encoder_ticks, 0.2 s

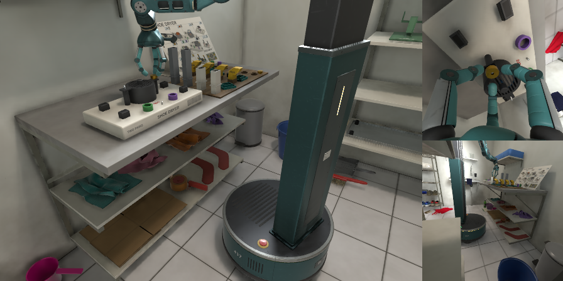R joints -52 34 56 -28 -93 -85, 389 367 936, -15 14 -98, -71 68 21, 39, tips 0 -28 152, 24 14 152, -24 14 152. Torso joints 840. Base. Camera -515 821 1199, 67 -54 -50, -64 -77 -2
1452,2435,2686,1732,991,1085,39,0,-28,152,24,14,152,-24,14,152,840,0,0,2048

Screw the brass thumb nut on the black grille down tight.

1452,2433,2680,1732,997,1091,27,0,-20,152,18,10,152,-18,11,152,840,0,0,2048
